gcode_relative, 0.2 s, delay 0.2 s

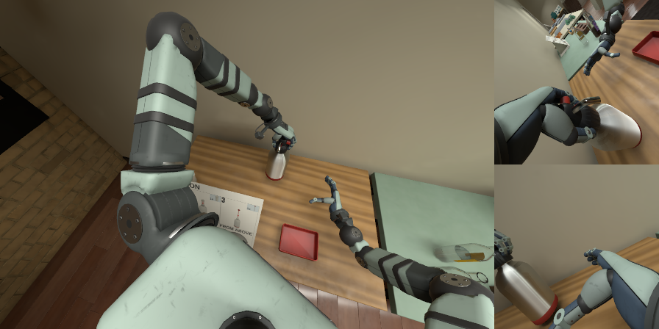R 514 5 139, 2 99 -16, 100 -2 0, 81, tips 12 -31 89, 18 110 90, 3 111 91, -11 111 88. L 521 207 250, -1 1 -100, -54 84 1, 44, tips 13 -11 105, 18 -67 105, 3 -68 105, -10 -62 102. Base. Head 40 58. Camera 110 46 773, 41 34 -85, 64 -77 0

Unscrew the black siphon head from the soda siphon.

T2 G91 G1 X-3.6 Y-33.8 Z0.3 A0.0 B0.0 C0.0 S28.6
